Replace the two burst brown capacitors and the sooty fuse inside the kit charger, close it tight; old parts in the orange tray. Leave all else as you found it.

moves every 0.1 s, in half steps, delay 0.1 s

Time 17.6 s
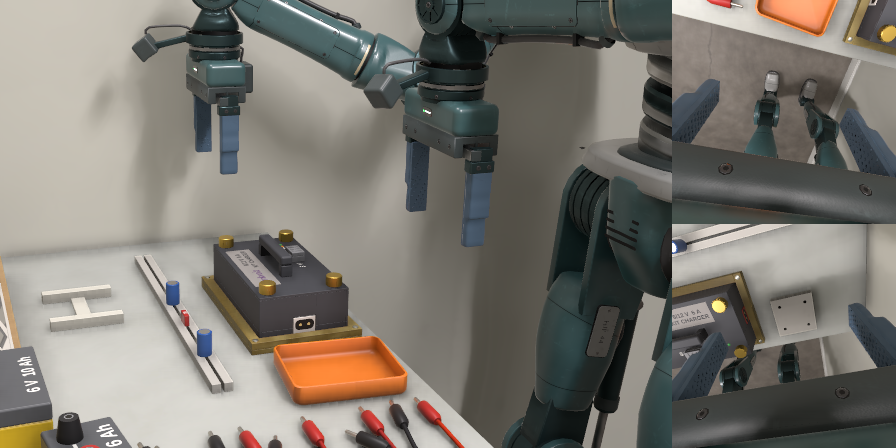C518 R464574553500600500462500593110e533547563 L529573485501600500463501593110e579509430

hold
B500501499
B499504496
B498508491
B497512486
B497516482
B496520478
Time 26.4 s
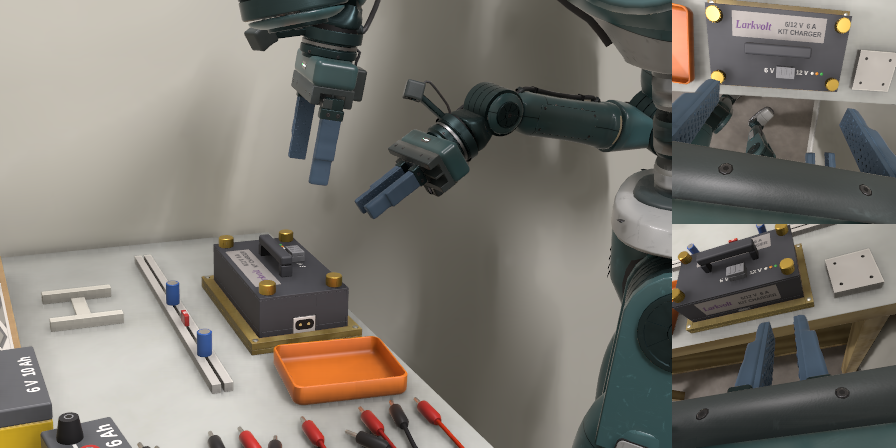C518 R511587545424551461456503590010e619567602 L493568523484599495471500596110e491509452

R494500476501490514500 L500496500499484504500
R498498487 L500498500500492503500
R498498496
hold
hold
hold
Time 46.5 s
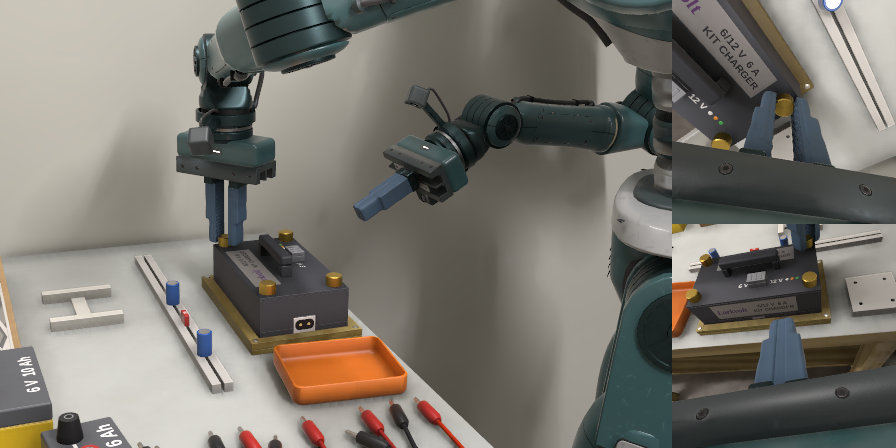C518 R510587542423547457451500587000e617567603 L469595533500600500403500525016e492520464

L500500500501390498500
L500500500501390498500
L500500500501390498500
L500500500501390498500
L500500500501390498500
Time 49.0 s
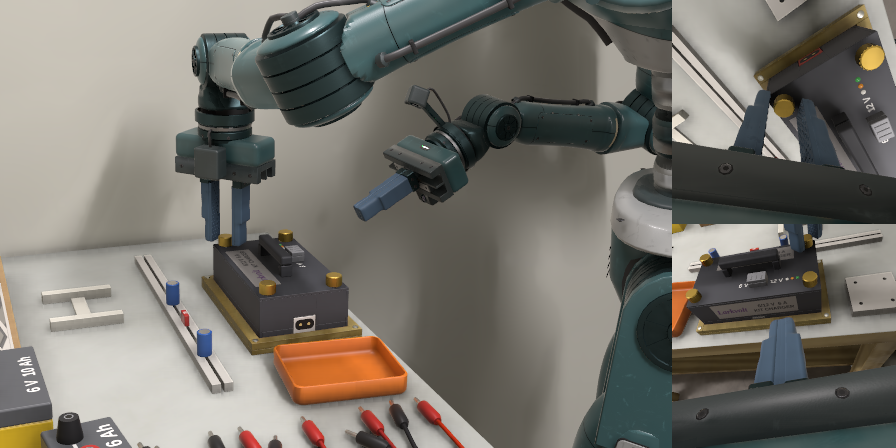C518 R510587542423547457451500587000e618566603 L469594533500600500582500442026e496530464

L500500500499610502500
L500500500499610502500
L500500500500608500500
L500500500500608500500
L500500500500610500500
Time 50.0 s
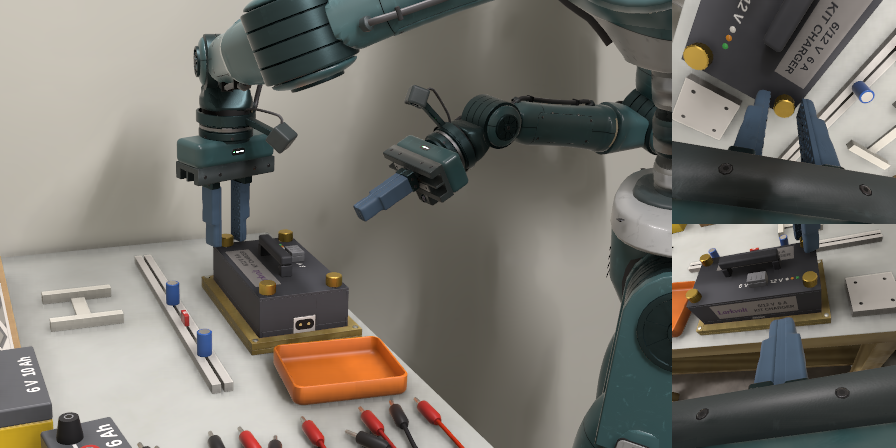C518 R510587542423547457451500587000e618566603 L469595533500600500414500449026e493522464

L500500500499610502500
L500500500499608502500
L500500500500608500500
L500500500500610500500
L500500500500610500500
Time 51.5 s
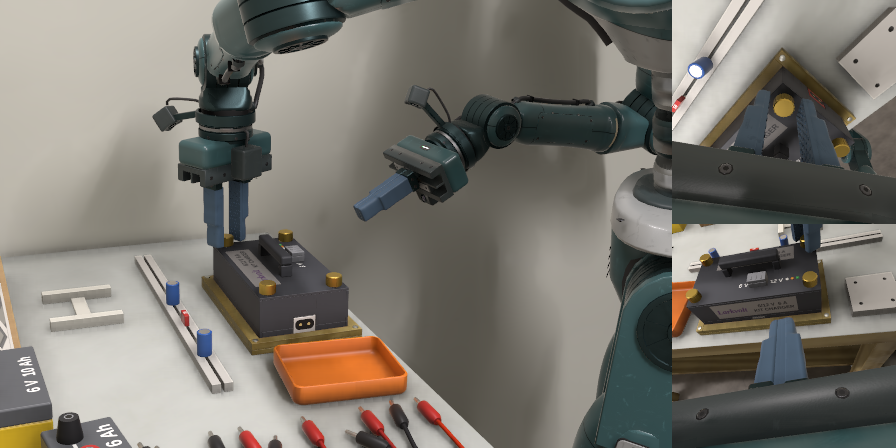C518 R510587542423547457451500587000e618566603 L469595533500600500577500564026e490515465

L500500500500566500500
L500500500500526500500
hold
L500500500500500500483
hold
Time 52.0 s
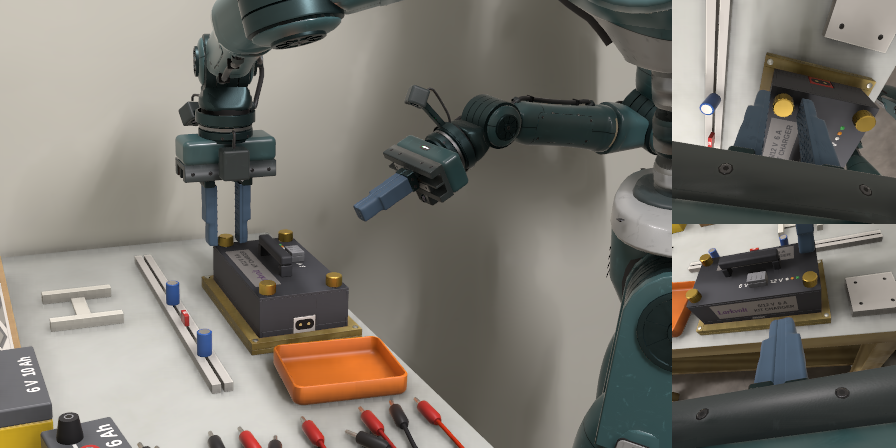C518 R510587542423547457451500587000e618566603 L469595533500600500592500538021e490514466

hold
hold
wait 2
L500500500500456500500
L500500500500412500500
L500500500501392498500
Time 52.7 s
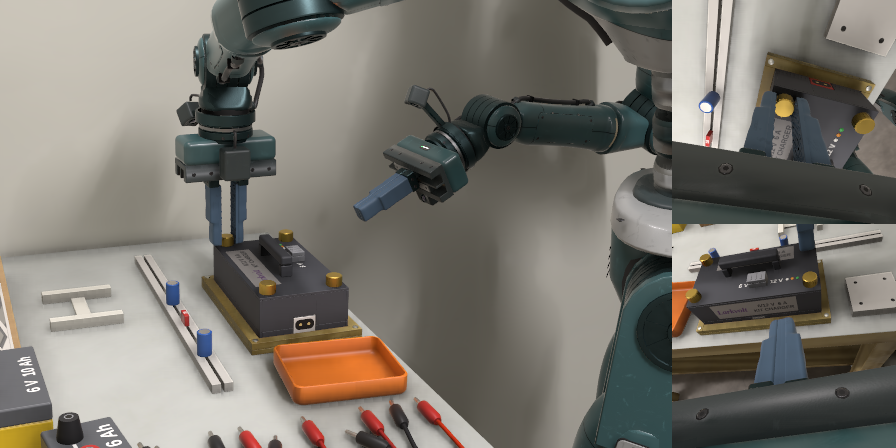C518 R510587542423547457451500587000e618566603 L469595533500600500582500557016e490515465

L500500500501390498500
L500500500501390498500
L500500500501390498500
L500500500501390498500
L500500500501390498500
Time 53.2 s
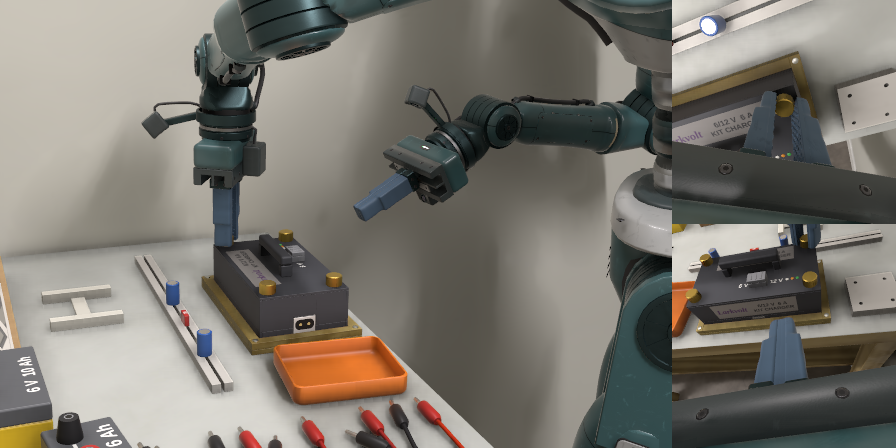C518 R510587542423547457451500587000e618566603 L469595533500600499497501600016e491517465

L500500500501390498500e500502497
L500500500501390498500
L500500500501390498500
L500500500501390498500
L500500500501392498500
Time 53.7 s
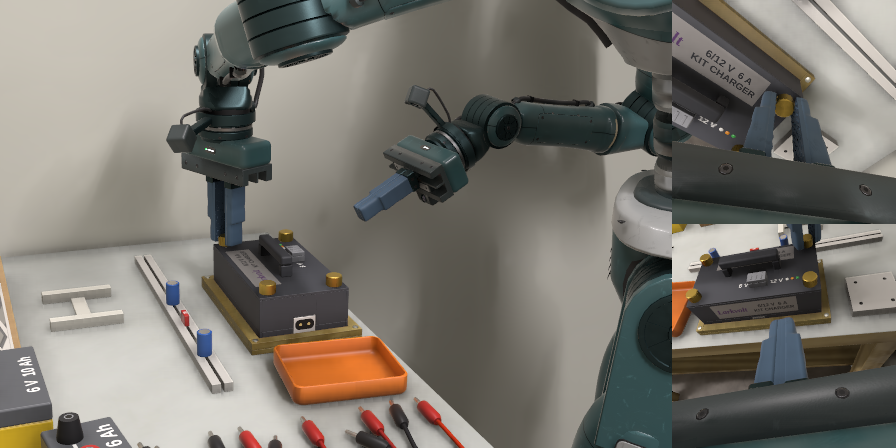C518 R510587542423547457451500587000e617567603 L469594533500600500415500552016e491519465

L500500500500390500500
L500500500500390500500
L500500500501390498500
L500500500501390498500
L500500500501392498500
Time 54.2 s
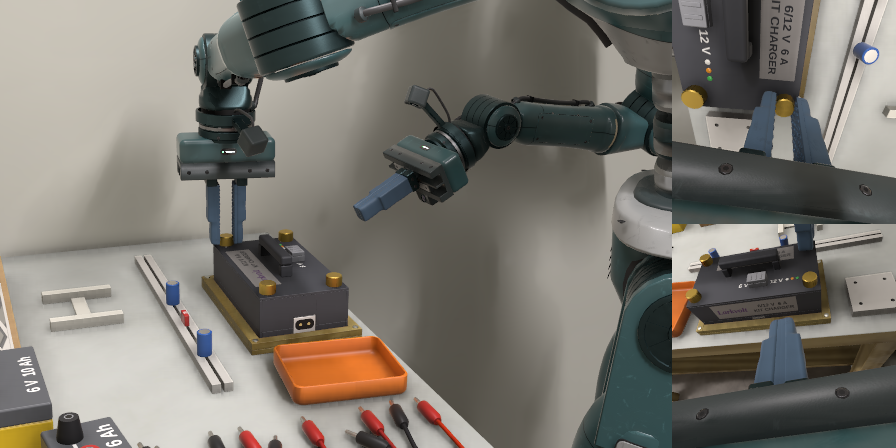C518 R510587542423547457451500587000e617567603 L469594533500600500410500457016e493522464

L500500500501390498500
L500500500501390498500
L500500500501390498500
L500500500501390498500
L500500500501392498500
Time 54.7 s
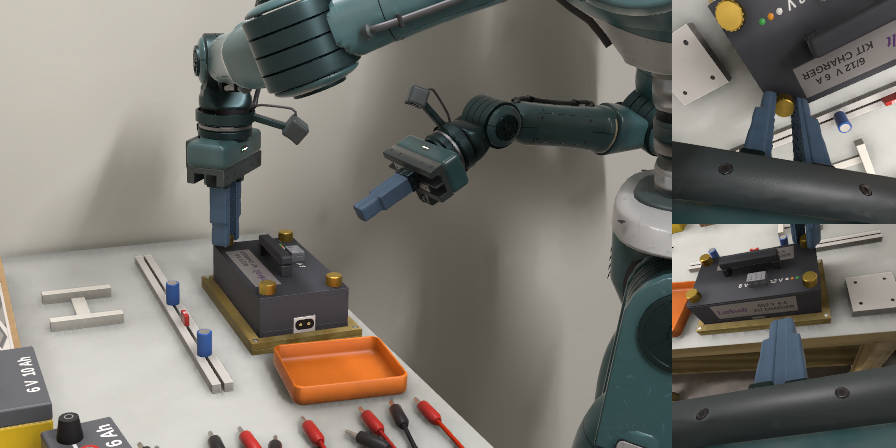C518 R510587542423547457451500587000e617567603 L469594533500600499488499401016e494526464

L500500500503392500500
L500500500503390500500
L500500500503390500500
L500500500503392500500
L502500501501390498500
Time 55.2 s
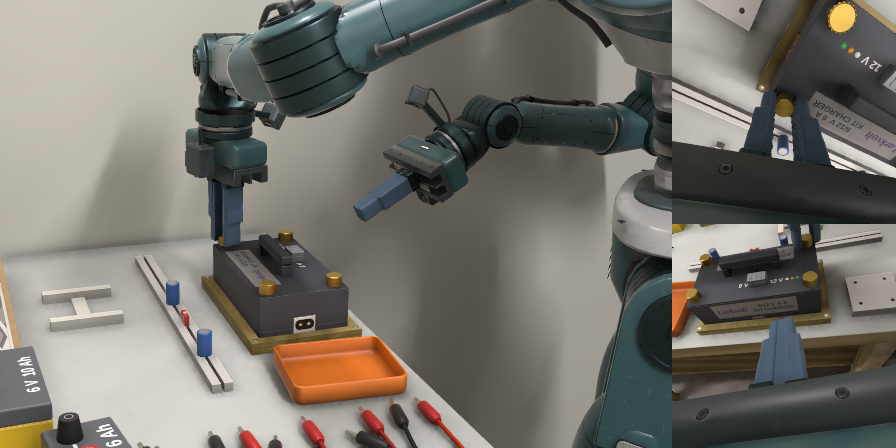C518 R510587542423547457451500587000e617567603 L469594532500600499576500435016e496530464

L500500500501390498500
L500500500503398500500
L500500500501434498500
hold
L500500500500496500500
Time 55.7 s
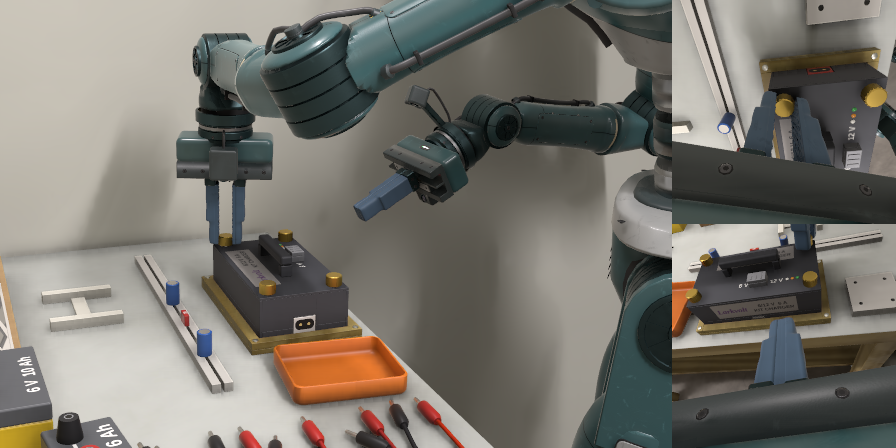C518 R510587542423547457451500587000e617567603 L469595532500600500600500509016e498533464

hold
hold
L500496500
L500492500
L500490500
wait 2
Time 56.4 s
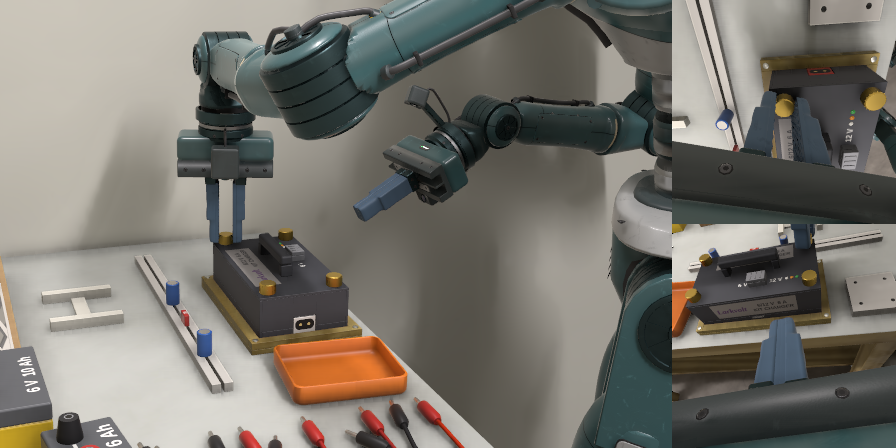C518 R510587542423547457451500587000e617567603 L469594532500600500600500509016e498533463

hold
L499500502
L499504502500500500510
L499504502
L500504500
hold
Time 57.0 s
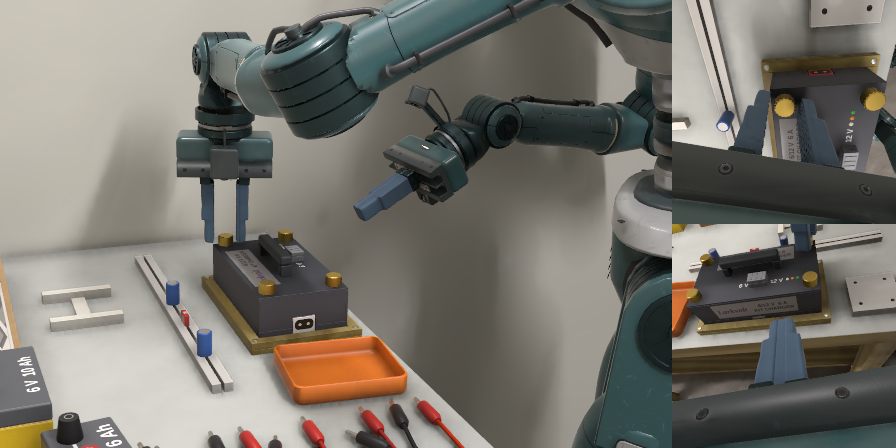C518 R510587542423547457451500587000e617567603 L469594533500600500600500509026e498533464

L501502498500508500500
L501500498500544500500
L500500500500582500500
L500500500500602500500
L500500500499606502500
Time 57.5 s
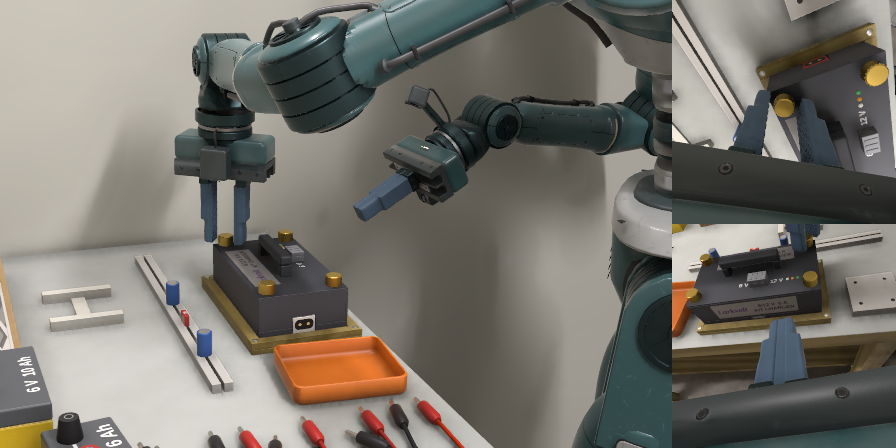C518 R510587542423547457451500587000e617567603 L469594533500600500592500460026e497531463

L500500500499608502500
L502500501500608500500
L500500500500608500500
L500500500499610502500
L500500500499608502500
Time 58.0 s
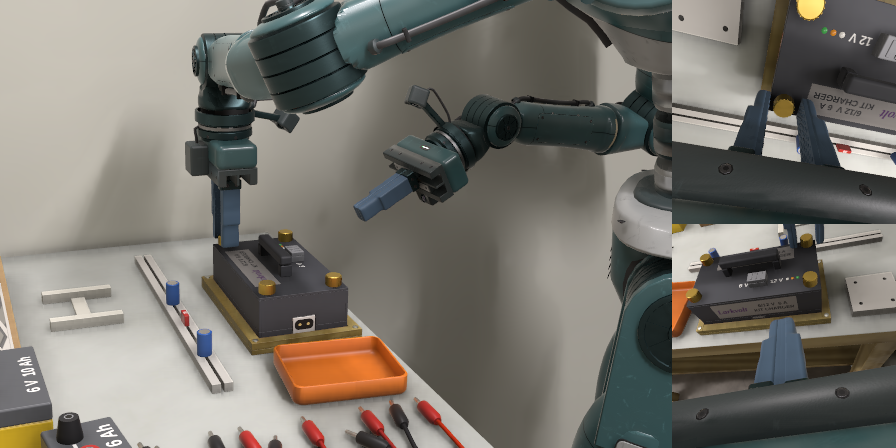C518 R510587542423547457451500587000e617567603 L469595532500600500518500402026e495527464

L502500501500608500500
L501500498500608500500
L500500500502608501500
L500500500502608501500
L500500500499608502500
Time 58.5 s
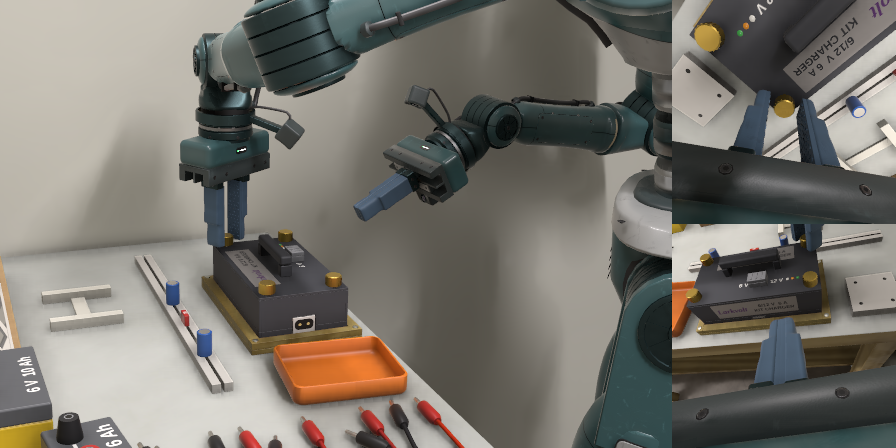C518 R510587542423547457451500587000e617567603 L469595533500600500428500431026e493523463

L500500500499608502500
L500500500500608500500
L500500500500608500500
L500500500500606500500
L500500500500608500500
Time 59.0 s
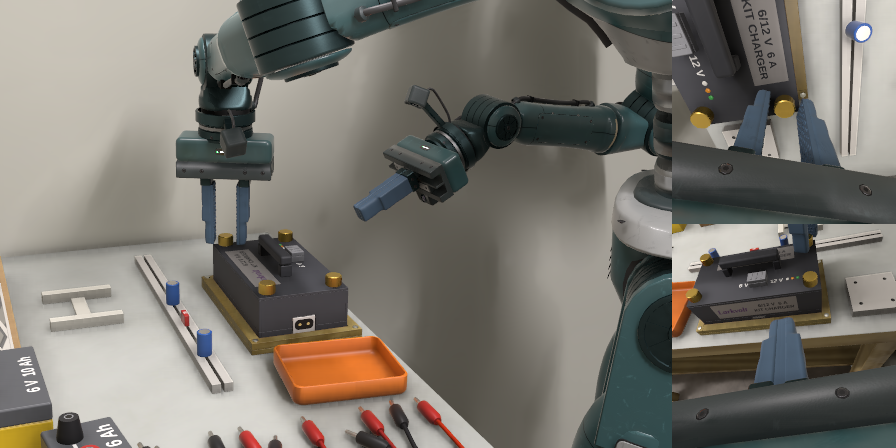C518 R510587542423547457451500587000e617567603 L469595533500600500402500521026e492520464

L500500500500608500500
L500500500499608502500
L500500500500608503500
L500500500500608500500
L500500500500608500500
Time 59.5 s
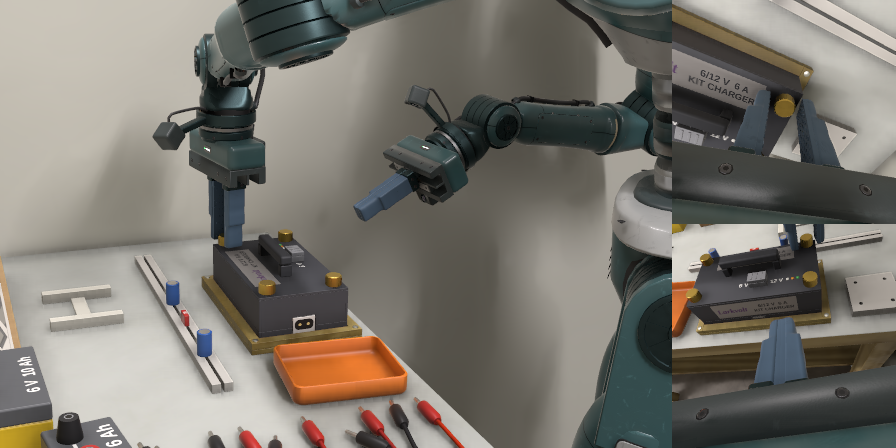C518 R510587542423547457451500587000e617567603 L469595532500600500463500593026e491518464

L500500500500608500500
L500500500499608502500
L500500500499608502500
L502500501500608500500
L500500500500608500500
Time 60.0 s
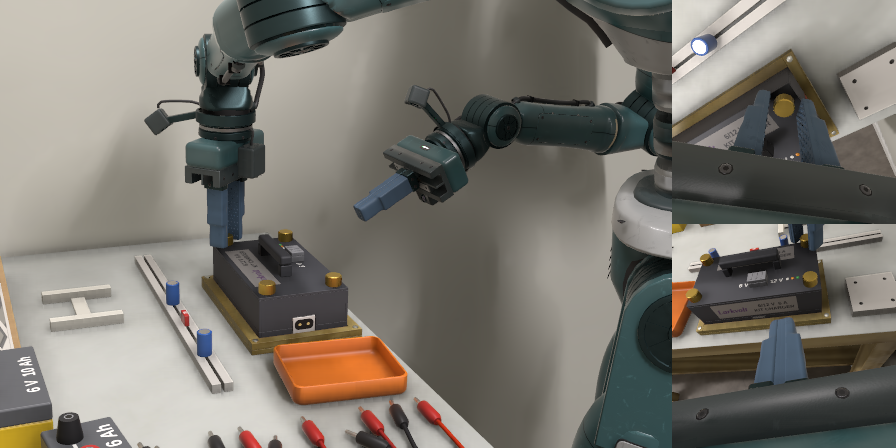C518 R510587542423547457451500587000e617567603 L469595533500600500556500583026e490516465

L500500500500602500500
L500500500500566500500
hold
hold
L500500500500500500482
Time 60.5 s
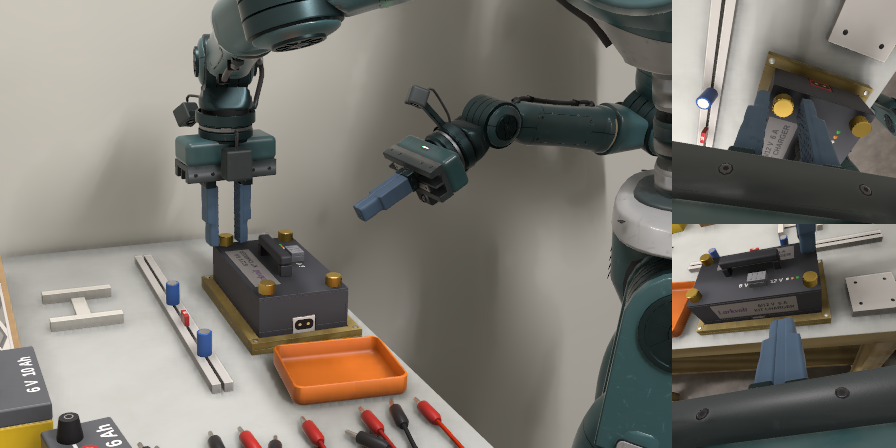C518 R510587542423547457451500587000e617567603 L469595533500600500589500546026e490515465

hold
hold
hold
hold
hold
L500500500500456500500
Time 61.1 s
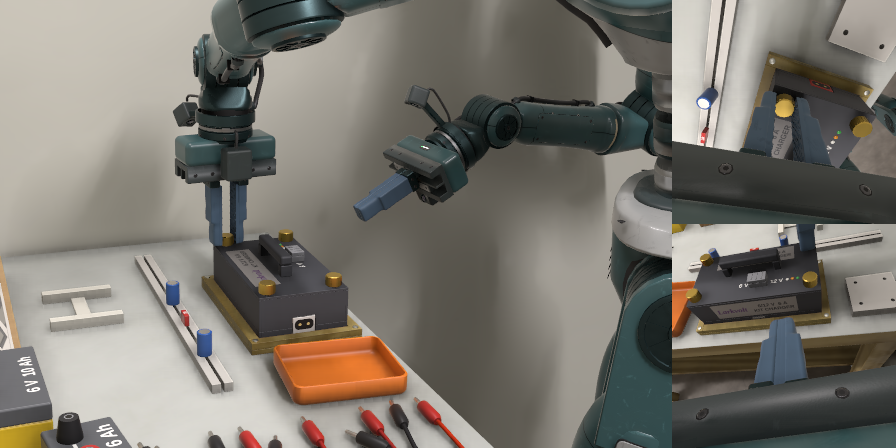C518 R510587542423547457451500587000e617567603 L469595533500600500589500546016e490515465

L500500500500412500500e500498500
L500500500500392500500
L500500500500392500500
L500500500501392498500
L500500500501392498500
